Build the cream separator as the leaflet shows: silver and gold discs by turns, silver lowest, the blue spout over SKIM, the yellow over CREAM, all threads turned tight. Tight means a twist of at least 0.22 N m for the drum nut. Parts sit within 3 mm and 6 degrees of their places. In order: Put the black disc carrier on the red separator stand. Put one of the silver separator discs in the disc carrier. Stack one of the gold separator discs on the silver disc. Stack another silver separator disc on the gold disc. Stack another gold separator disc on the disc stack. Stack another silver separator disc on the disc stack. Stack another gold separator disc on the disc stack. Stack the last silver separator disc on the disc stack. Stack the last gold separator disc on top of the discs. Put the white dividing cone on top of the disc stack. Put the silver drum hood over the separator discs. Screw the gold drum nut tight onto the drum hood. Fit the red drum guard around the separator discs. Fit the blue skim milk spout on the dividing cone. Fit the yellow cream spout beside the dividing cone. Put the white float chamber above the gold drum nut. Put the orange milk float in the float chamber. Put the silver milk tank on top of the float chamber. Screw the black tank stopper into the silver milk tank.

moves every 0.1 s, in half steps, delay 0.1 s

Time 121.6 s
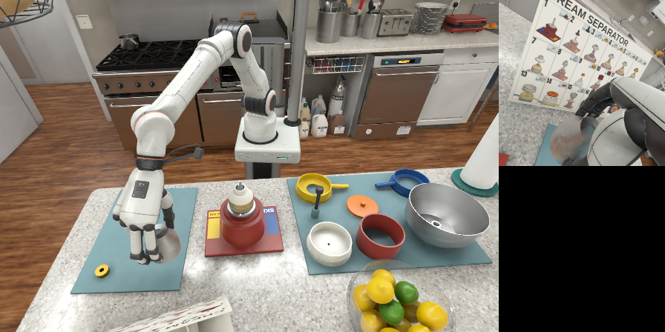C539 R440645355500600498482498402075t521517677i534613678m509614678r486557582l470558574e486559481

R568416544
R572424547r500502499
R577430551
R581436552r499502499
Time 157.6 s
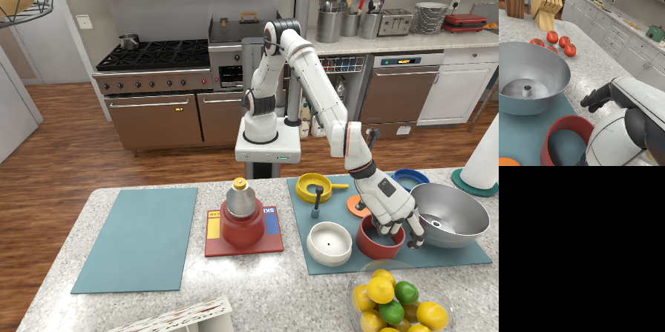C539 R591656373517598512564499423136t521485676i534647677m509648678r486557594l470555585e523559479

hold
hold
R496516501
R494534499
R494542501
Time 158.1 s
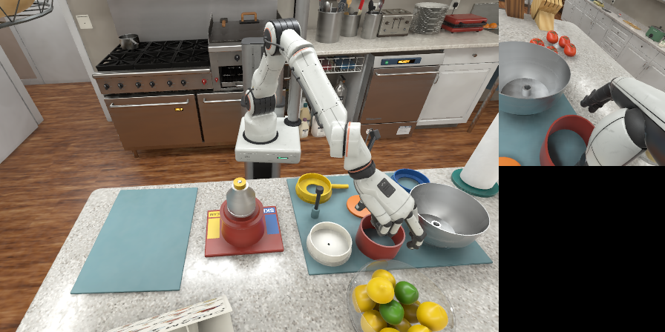C539 R591659373517598512564499423136t521485676i534647677m509648678r486557594l470555585e523560477

R496532503
R498518502500500500500
hold
hold
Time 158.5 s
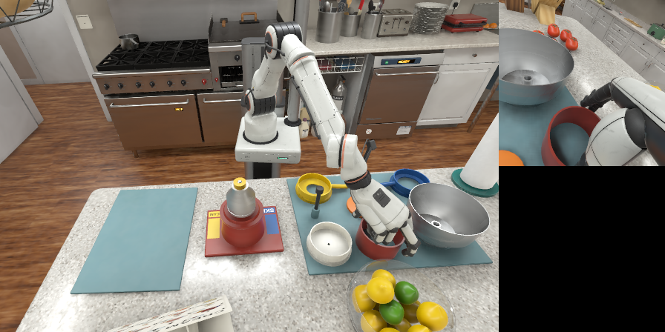C539 R591665372517598513564499423136t521485676i534647677m509648678r486557594l470555585e524561476

hold
hold
Rt500506501i500497500m500498499
Rt500511501i500492500m500493499
Rt500514501i500488500m500489500
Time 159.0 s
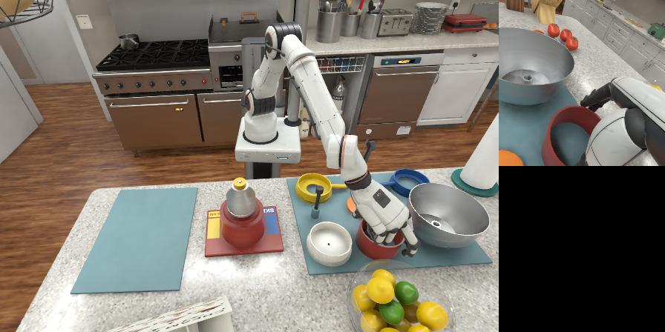C539 R591665372517598513564499423136t521487676i534646678m509647678r486557594l470555585e524561476

Rt500511500i500488500m500487500
Rt500504500i500494500m500489500
Rt500498500i500501500m500499500
Rt500511501i500496501m500498500r500500498l500500499
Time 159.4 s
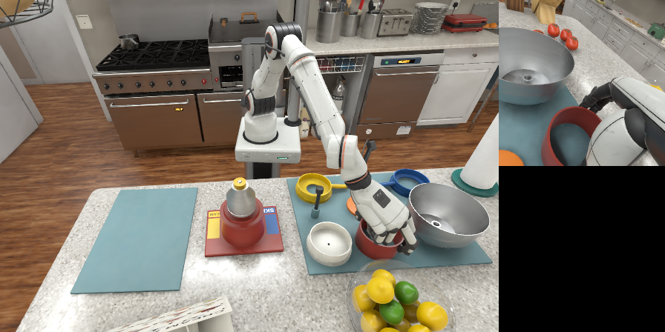C539 R591665372516598513564499423115t521498676i534634678m509634678r486557594l470555585e524561476

Rt500521501i499491501m500495500r500500496l500500496
R498494502t501527501i499487501m500490500r500500496l501500496
R498484502t501524501i499486501m500489500r500500496l501501496
R496470503t501524501i499486501m500488500r500500496l501501496
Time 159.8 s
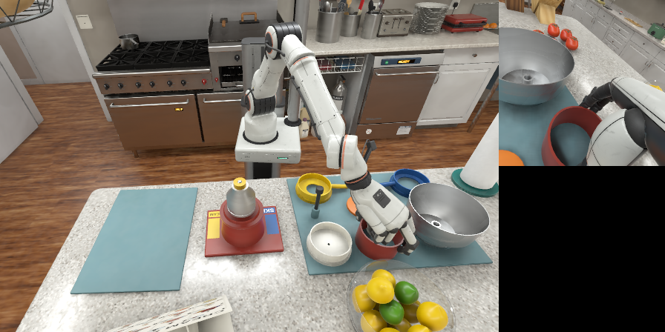C539 R591665372516598513564499423112t521501677i534634678m509635678r486557590l470555581e524560476

R494450503r500500496
R488432502t501525501r499501496l500501497
R474410504r499501496l500501497
R457398509
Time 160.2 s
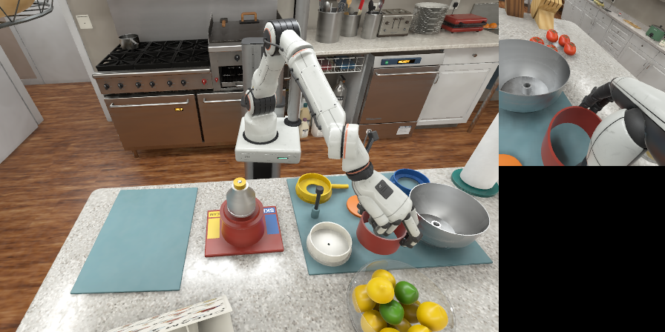C539 R589653373517598512564499423112t521500677i534634678m509634678r486557585l470557576e521557481

R441396511r500501497l500501497
R427404511
R415416513r500502498l500501498
R405424515
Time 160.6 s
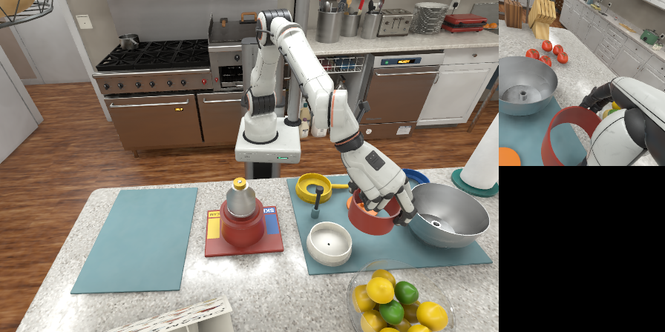C539 R578634374517598511564498423112t521500677i534634678m509634678r486558581l469558573e516553488

R399430516r499502498l500501499
R395436516
R391446517
R387452518
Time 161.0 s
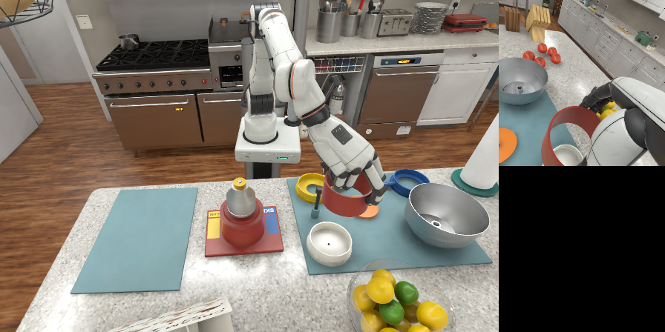C539 R556618377517598511564498423112t521500677i534634678m509634678r485560580l469559572e510550495

R388458520
R385460518
R383466518
R383472518
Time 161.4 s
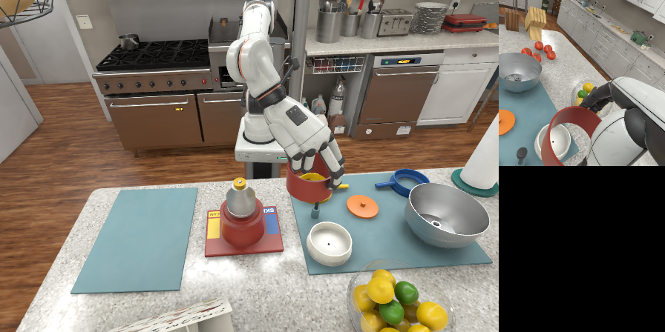C539 R532609381517598511564497423112t521500677i534634678m509634678r485560579l469559572e505548499

R381478518
R381484518
R385496518
R397506516
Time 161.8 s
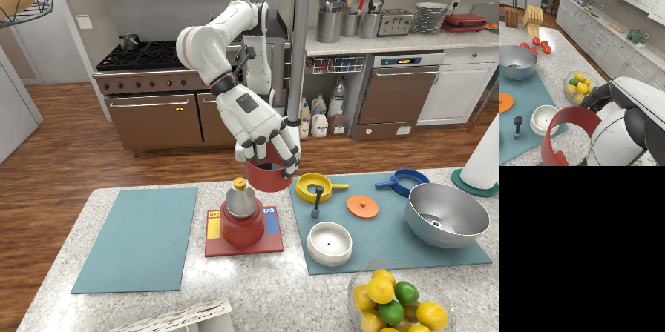C539 R506604384518598511564497423112t521500677i534634678m509634678r485560579l469559572e499549498

R425516512
R457522507
R483516505
R494506503
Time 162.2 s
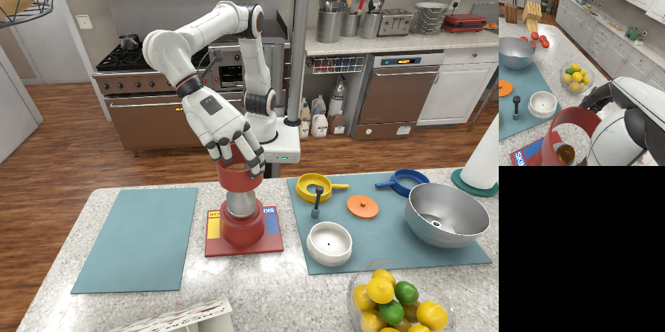C539 R489607387518598512564498423111t521501677i534633678m508634678r485560579l469559572e495550496

hold
hold
hold
hold
hold
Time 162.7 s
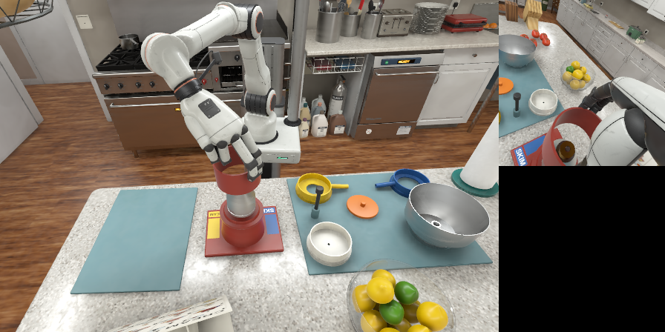C539 R489608387517598513564499423111t521501677i534632678m508635678r485560579l469559572e494550495

R503498504
hold
hold
hold
R505518505495500505500
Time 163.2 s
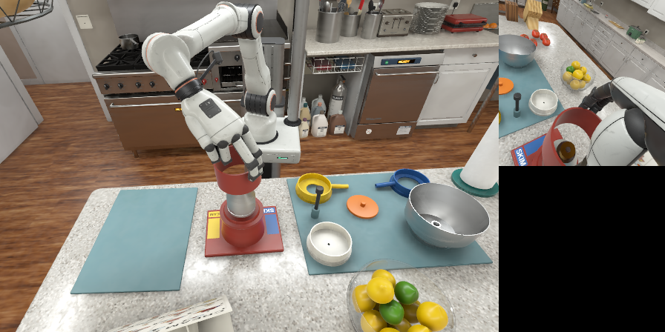C539 R489608387517598513564499423111t521501677i534632678m508635678r485560579l469559572e495550496

R507540509491500509500
R507552509
R503558506
R500562502
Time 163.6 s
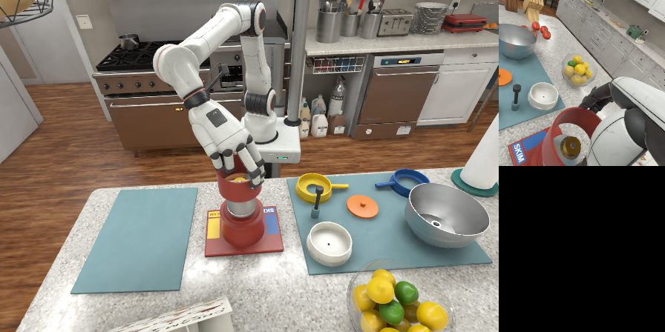C539 R490617388513599509564499423111t521501677i534632678m508635678r485560579l469559572e497549499

R500562502498500502500
R500560502
R500558502
R498548502
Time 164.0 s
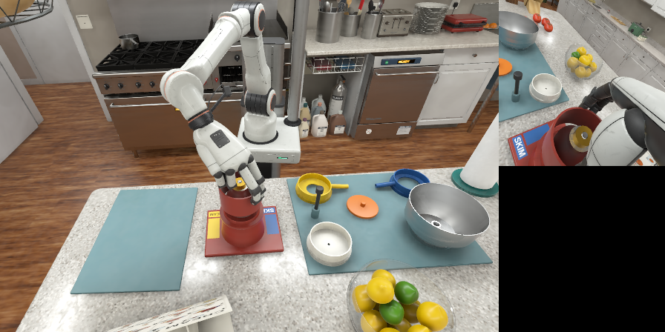C539 R490632388512599509564499423111t521501677i534632678m508635678r485560579l469559572e496549498

R498534502
R501524504
R501518504
R500510502
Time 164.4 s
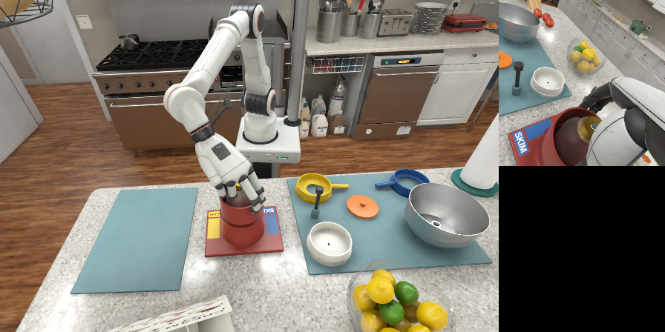C539 R490640388512599509564499423111t521501677i534632678m508635678r485560579l469559572e496550496

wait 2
R500502502t501518501i498491501m501491500r500501500
Rt500506500i499497500m500497500
R500504502t500499500i500501500m500501500r500499500
Rt500499500i500501500m500501500r500499500
Rt500499500i500502500m500502500
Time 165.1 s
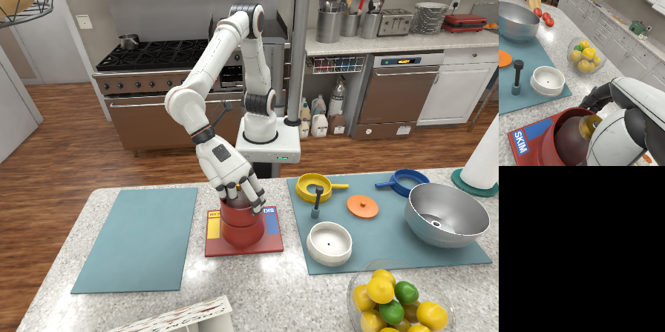C539 R490641387512599508564499423115t521499677i534633678m508636678r486560580l469559572e495550496

R498496502t500498500i500502500m500502500
R498486502t500495500i500507500m500505500r500500502l500499502
R501474504t500489499i500510500m500510500r500499502
R501464504t500490499i499506501m500510500r500498508l501497507
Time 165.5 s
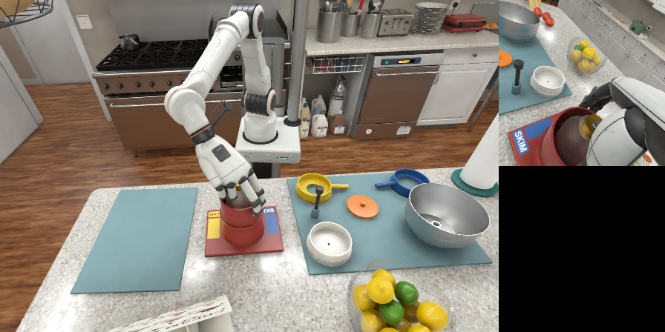C539 R490639387512599508564499423125t521494676i534640678m508640678r486560581l468559573e496550497

R505456503500498500500m500506500r500499506l501499504
R519452507500488500500t500498500i500503499r500499504l501498507
R543456514500476500500r500500503l501499506
R574468523498468502500r500500503l501499505
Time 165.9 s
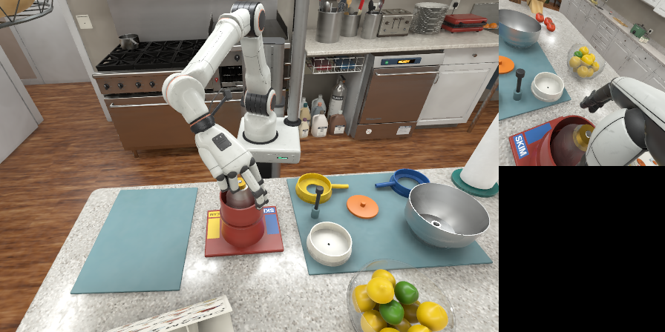C539 R492631388511599509567499426136t521485675i533644678m508648678r486558587l469556579e497549498

R602484531498464502500r500500503
R613496535498466502500r500500503l501500501
R615504537498468500500r500500503
R615510537498468498500
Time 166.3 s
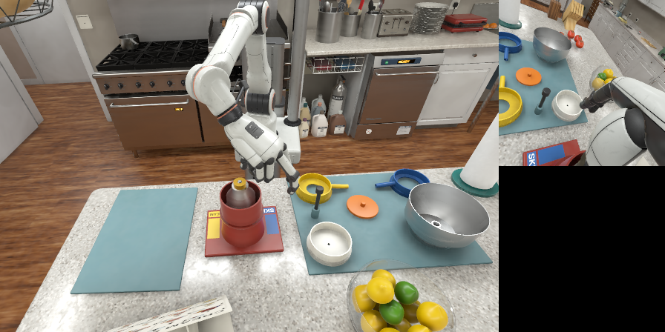C539 R512627394506599509584500445136t521485676i533643679m508648678r486558591l470555584e501548501

R615514535498470498500
R613518535500472498500
R613518535500472498500
R613522537498472498500
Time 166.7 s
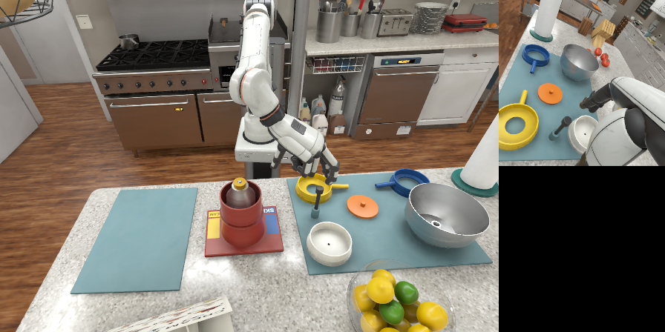C539 R537630401503600509594500466136t521485676i533643679m508648678r486558593l470555584e506547504

R613524537498472498500
R611524535497472496500
R610526533497474496500
R611528535497474496500
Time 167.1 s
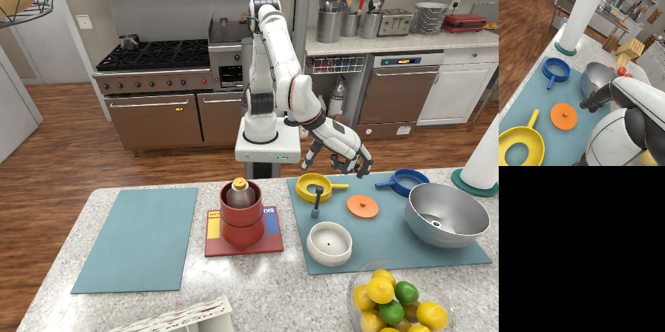C539 R565636410501600508599500490136t521485676i533643679m508648678r486558593l470555584e512548501

R611528537497472496500
R611528535497472496500
R608530534497474496500
R608532534497474496500
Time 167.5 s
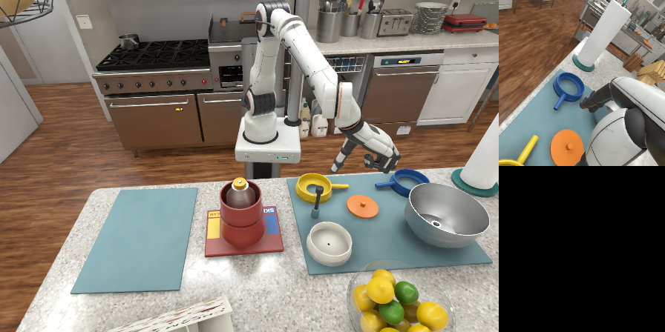C539 R586642416499600506600500509136t521485676i533643679m508648678r486558593l470555584e518550497

R609532536497474494500
R609534536497472494500
R605536534497472496500
R607540534497470496500
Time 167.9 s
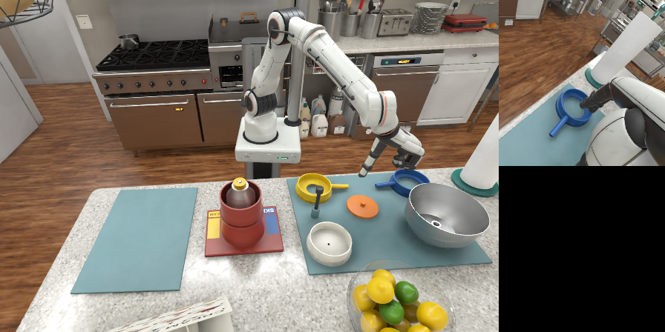C539 R613650424498600504595500532136t521485676i533643679m508648678r486558593l470555584e532557487

R607540534497470494500
R598542531497470494500
R586540529497470494500
R560536521497474494500
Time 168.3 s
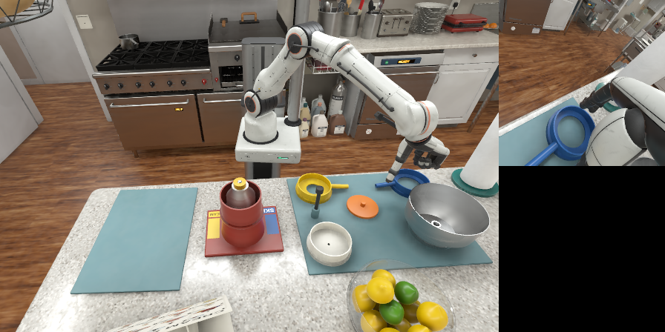C539 R634658430498600502586500551136t521485676i533643679m508648678r486558593l470555584e543564482

R534528513497478494500
R515514506
hold
hold
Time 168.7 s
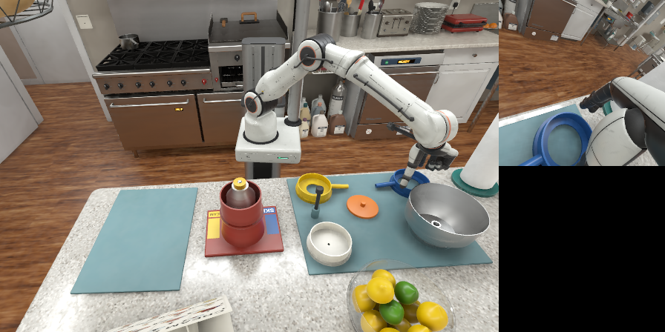C539 R643664433500600500577499564136t521485676i533643679m508648678r486558593l470555584e551571479

hold
hold
R498498500
R496498499
hold
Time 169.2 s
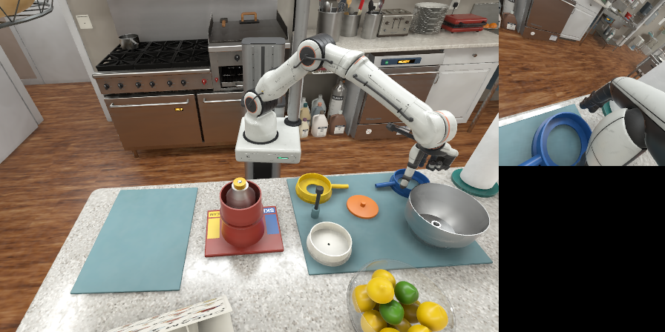C539 R643664433501600501577499564136t521485676i533643679m508648678r486558593l470555584e551571479

hold
hold
R497514505
R493530505
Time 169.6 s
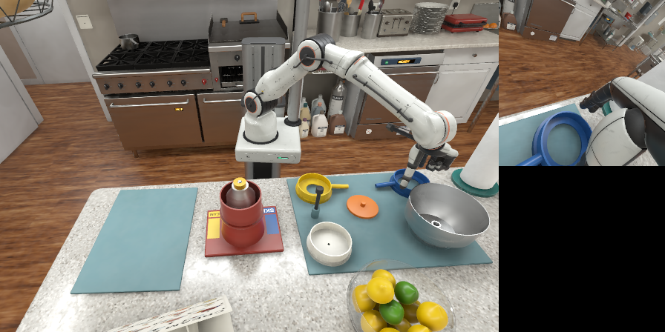C539 R643665433501600501577499564136t521485676i533643679m508648678r486558593l470555584e551571478

R493532505
R496526503500498500500
R498514502
hold
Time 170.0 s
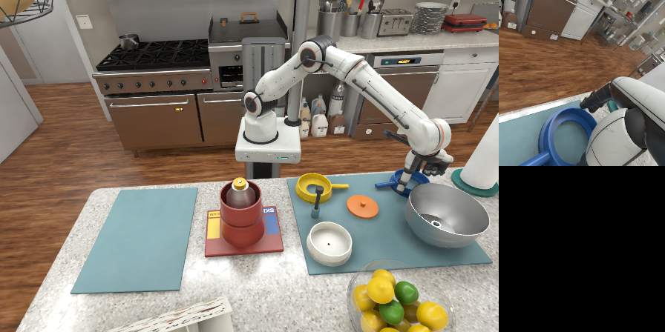C539 R642672433501600501576499565136t521485676i533643679m508648678r486558593l470555584e552573477

hold
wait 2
Rt500509501i500499499m500494500
Rt500514501i500493499m500489500
Rt500513501i500494499m500488500
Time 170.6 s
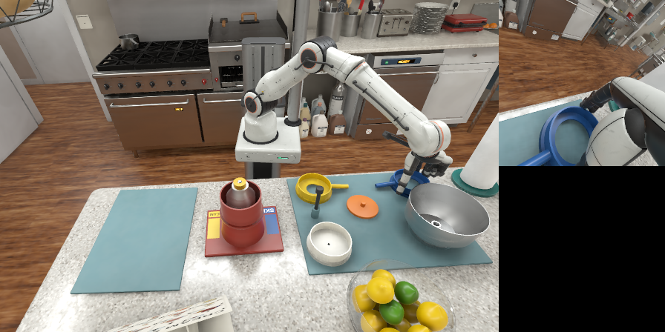C539 R642672433501600501576499565129t521492677i533639680m508644678r486558593l470555584e552572477

Rt500505500i500508498m501488500
Rt500503500i500505499m501500500
Rt500512501i500496500m500497500r500500497l500501497
Rt500521502i500489502m499493500r500500496l501500496
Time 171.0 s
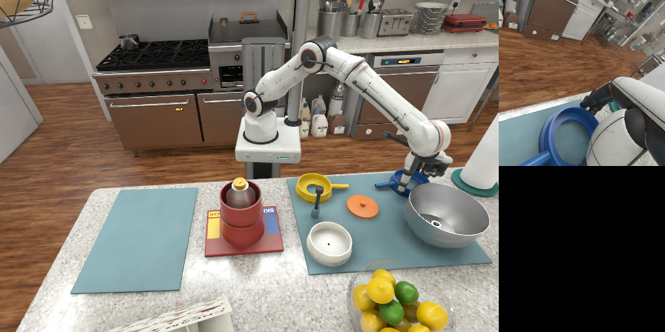C539 R642672433501600501576499565120t522498677i533643679m509635678r486558593l470555584e552573477

Rt501520501i500491502m499489500r500500496l501501496
R498490502t501521501i500490502m500486500r500500496l501501496
R498480502t500521500i500490501r500500496
R496464501500508500500r500501496l500501497
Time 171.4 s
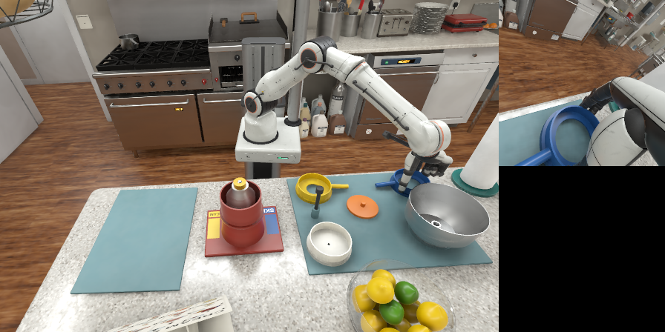C539 R642671433501600501576499565113t522503677i534637679m509637678r486558587l470557579e551572478

R490446498500520500500r500501496l500501497
R473430494500532500500
R452420489500542500500i499492501r499501496l500501497
R432420482500550500500
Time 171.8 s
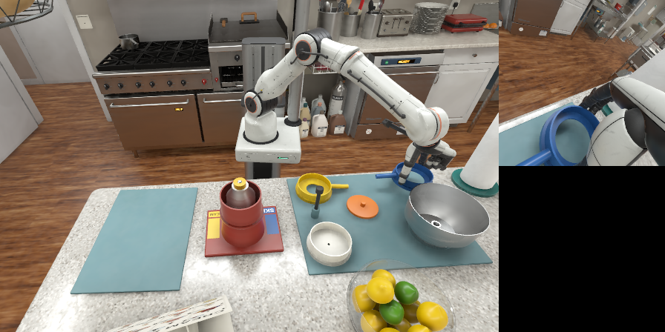C539 R640661432501600501585499553113t522502677i534636679m509636678r486558583l470558575e546566482

R420424478500554500500
R411434475500552500500r500502498l500501499
R407440474498552500500
R403446473498552502500
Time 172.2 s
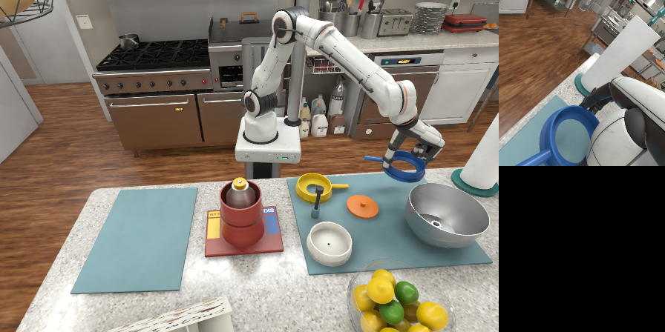C539 R620643427502600501599498510113t522502677i533637679m509636678r486560580l469560573e525550499

R399448473500552502500
R396454470500552502500
R394456468499552504500
R392458468499552504500
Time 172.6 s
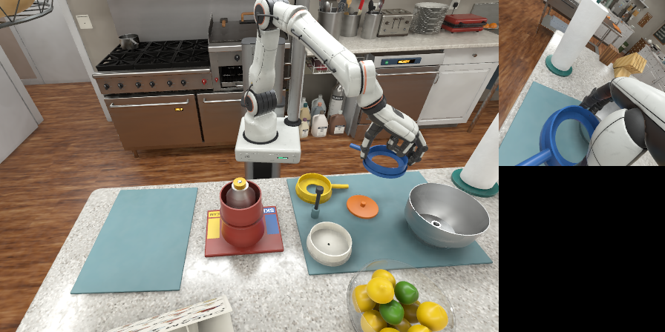C539 R598633420503600500595498469113t522502677i533637679m509636678r486561579l469560572e512546514

R392462470499552504500
R390464469501552504500
R390466469501552504500
R390468467499552504500
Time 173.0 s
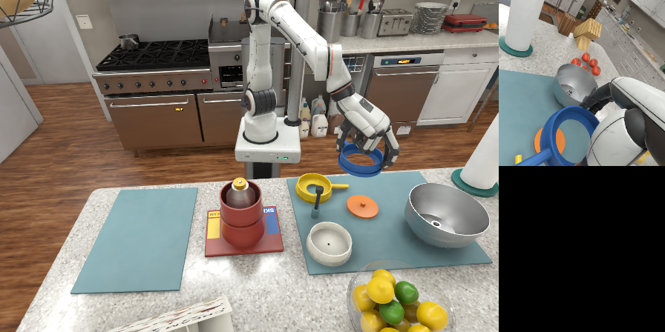C539 R575625413503600500575498434112t522503677i534636679m508637678r486561579l469560572e506545527

R390470467499552504500
R387472465499554504500
R390474467501554506500
R392476466501552506500
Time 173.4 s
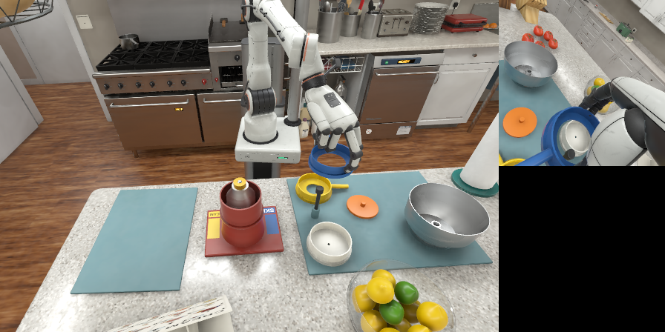C539 R553619406503600499546498411112t522503677i534635679m508637678r486561579l469560572e504546533

R392478466499552506500
R392480466501554506500
R396482468501552504500
R398486467501552504500
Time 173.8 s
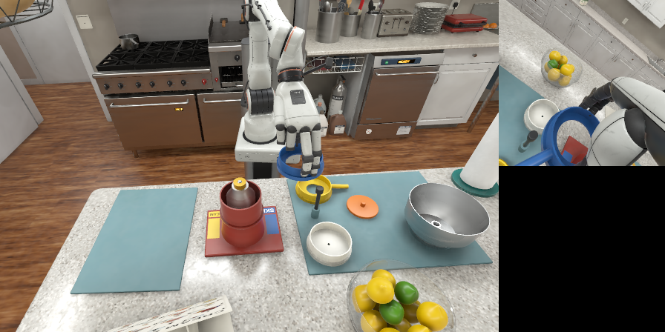C539 R530614399503600499507499400112t522503677i534635679m508637678r486561579l469560572e505546535

R398488469501554506500
R404490470501554506500
R411494471501554506500
R417500474501552506500
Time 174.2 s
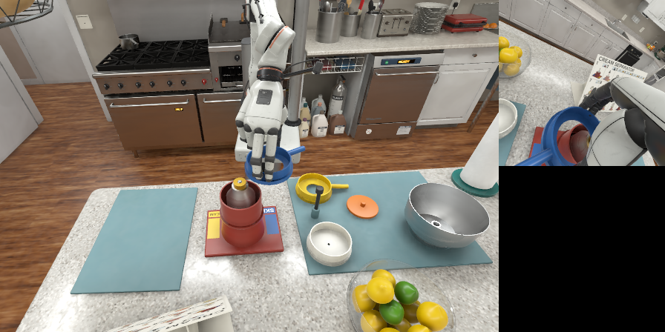C539 R506612392502600499461500408112t522503677i534635679m508637678r486561579l469560572e507545527

R426506477501552504500
R445510482501548504500
R466514489501538506500
R483512495501524506500
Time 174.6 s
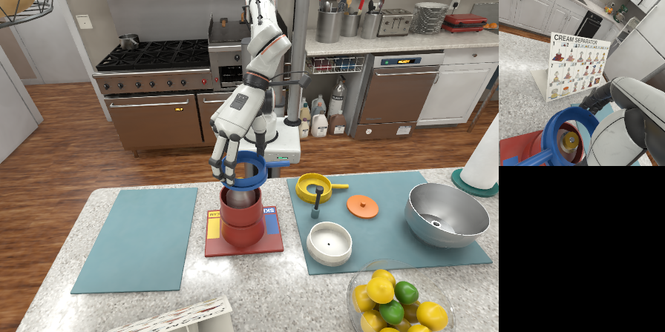C539 R492613388502600499432500426112t522503677i534635679m508637678r486561579l469560572e507545520

R495506497501510504500
R500500500
hold
hold
